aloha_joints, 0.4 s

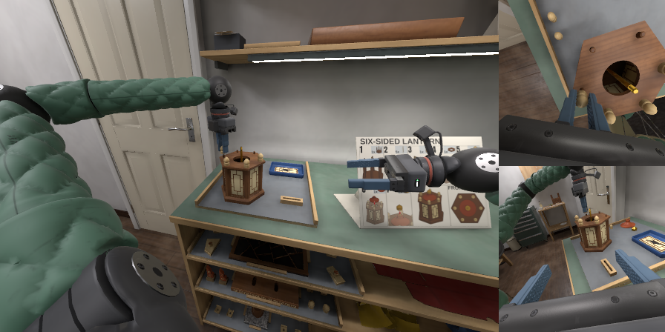R joints 85 34 -73 117 -45 39 -43, 583 148 217, -30 92 -26, 95 31 0, 110. L joints 28 112 -13 122 115 -93 26, 485 576 200, 0 0 -100, 2 -100 0, 19. Torso joints 458. Base. Camera 123 69 419, 64 64 -43, 71 -71 0
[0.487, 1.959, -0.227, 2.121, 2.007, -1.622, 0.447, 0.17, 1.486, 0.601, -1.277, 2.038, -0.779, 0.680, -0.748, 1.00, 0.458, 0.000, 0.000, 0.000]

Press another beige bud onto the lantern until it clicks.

[0.492, 1.952, -0.255, 2.135, 1.988, -1.602, 0.452, 0.00, 1.486, 0.601, -1.277, 2.038, -0.779, 0.680, -0.749, 1.00, 0.458, 0.000, 0.000, 0.000]
